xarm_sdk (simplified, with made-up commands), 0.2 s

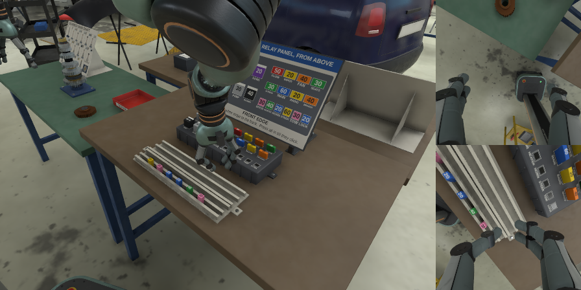R 306 -473 978, 15 -7 -99, 61 -77 15, 21, tips 0 -20 145, 12 19 147, -12 18 146. L 514 360 1084, 0 0 -100, 0 -100 0, 126, tips 0 75 145, 12 -74 147, -12 -74 147. Base. Camera -226 -625 1442, 78 23 -59, 29 -96 1
right.set_servo_cartesian([306.2, -473.0, 977.5, 171.4, -3.9, 39.0])
right.set_gripper_position(140)
right.move_thumb(0.0, -19.6, 145.0)
right.move_index(11.5, 18.6, 146.5)
right.move_middle(-11.5, 18.0, 146.5)
left.set_servo_cartesian([514.3, 359.7, 1083.9, 180.0, 0.2, 0.0])
left.set_gripper_position(850)
left.move_thumb(0.0, 75.1, 145.4)
left.move_index(11.5, -74.1, 146.5)
left.move_middle(-11.5, -74.1, 146.5)
base.move(0.0, 0.0, 0.0)

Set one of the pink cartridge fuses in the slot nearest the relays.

right.set_servo_cartesian([269.0, -448.8, 955.5, 171.8, -5.2, 32.7])
right.set_gripper_position(141)
right.move_thumb(0.0, -18.9, 145.0)
right.move_index(11.5, 18.5, 146.6)
right.move_middle(-11.5, 18.3, 146.6)
left.set_servo_cartesian([514.5, 359.8, 1083.8, 180.0, 0.1, 0.0])
base.move(-0.1, -0.1, 0.0)
